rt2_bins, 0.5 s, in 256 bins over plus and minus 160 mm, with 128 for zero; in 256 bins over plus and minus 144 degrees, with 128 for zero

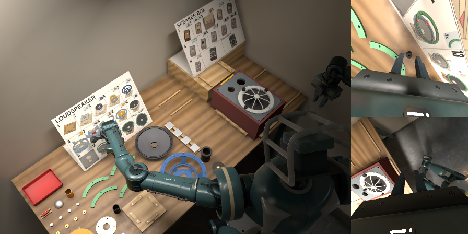R 409 -272 313, -1 -1 -100, -92 -40 1, 26. L 447 617 36, 1 -1 -100, 97 -24 1, 31. Base. Camera -392 448 1430, 58 -8 -81, -14 -99 0

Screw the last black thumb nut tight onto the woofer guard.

0 128 128 128 128 128 128 196 127 128 113 128 128 130 184 128 128 128
